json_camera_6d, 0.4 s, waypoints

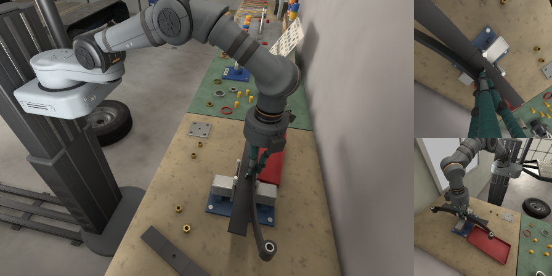R 139 90 655, -1 72 70, -97 -19 17, 14. Base. Camera 669, 2 -73 -68
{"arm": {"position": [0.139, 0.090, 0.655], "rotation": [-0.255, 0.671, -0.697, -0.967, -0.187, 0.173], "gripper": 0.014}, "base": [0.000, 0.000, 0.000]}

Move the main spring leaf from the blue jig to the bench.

{"arm": {"position": [0.138, 0.038, 0.613], "rotation": [-0.254, 0.671, -0.697, -0.967, -0.188, 0.172], "gripper": 0.001}, "base": [0.000, 0.000, 0.000]}
